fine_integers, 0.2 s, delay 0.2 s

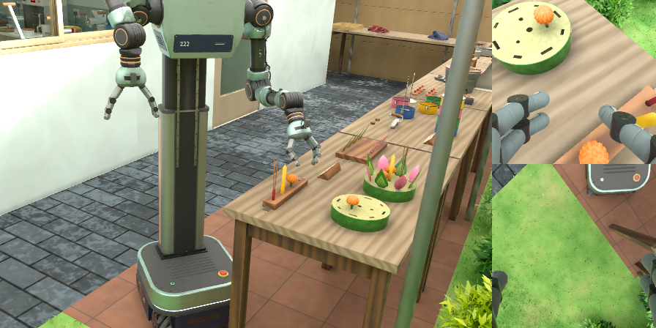R 401 -326 323, 0 0 -100, 0 100 0, 126, tips 0 -75 146, 12 74 147, -12 74 147. L 488 268 138, 64 -1 -77, -6 -100 -4, 48, tips 0 33 146, 12 -32 147, -12 -32 147. Base. Camera 1879 -623 763, -84 40 -37, 40 91 6
40112,-32641,32275,7,-31399,-46,12610,0,-7490,14558,1151,7364,14674,-1152,7364,14673,48821,26836,13783,-29341,1124,-10654,4767,0,3302,14564,1152,-3167,14667,-1151,-3184,14659,0,0,0

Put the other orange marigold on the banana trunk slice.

40073,-32640,32290,6,-31414,-38,12610,0,-7487,14560,1151,7360,14675,-1152,7360,14675,41937,24834,10378,-29997,2611,-10983,4760,0,3312,14561,1151,-3128,14662,-1151,-3169,14653,0,-2,0
